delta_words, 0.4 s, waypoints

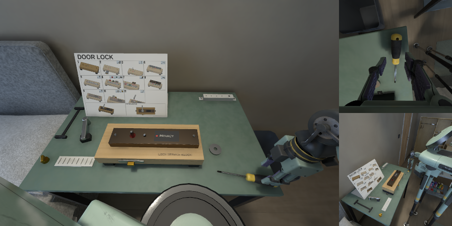R 321 448 149, -1 100 0, -19 0 -98, 46. Base. Head 22 48. Camera 534, 0 74 67, 100 0 0

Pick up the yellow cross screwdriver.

R down 3 away 1 tipaway 0 B500500500 E499500
